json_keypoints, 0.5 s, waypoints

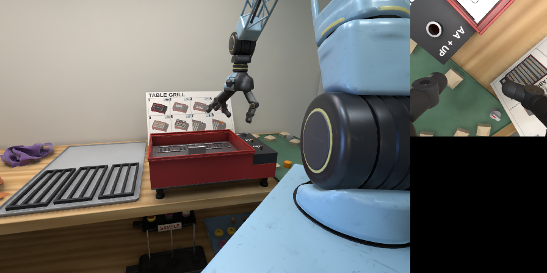R 494 -430 187, 2 0 -100, 100 2 2, 69, tips 0 -53 176, 30 125 157, 0 39 168, -30 125 157. Base. Camera 66 360 372, 57 -76 -30, -80 -60 0
{"arm": {"points": [491.1, -429.9, 306.7, 449.0, -430.6, 185.7, 538.3, -428.7, 187.6], "thumb": [0.0, -53.3, 176.0], "index": [30.3, 124.6, 156.9], "middle": [0.0, 39.3, 167.6], "ring": [-30.3, 124.7, 156.8]}, "base": [0.0, 0.0, 0.000]}

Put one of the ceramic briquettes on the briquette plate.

{"arm": {"points": [484.4, -477.5, 301.6, 458.9, -457.5, 180.3, 516.3, -503.3, 183.0], "thumb": [0.0, -39.1, 162.2], "index": [30.3, 124.6, 156.8], "middle": [0.0, 36.9, 162.9], "ring": [-30.3, 124.8, 156.7]}, "base": [0.0, 0.0, -0.001]}
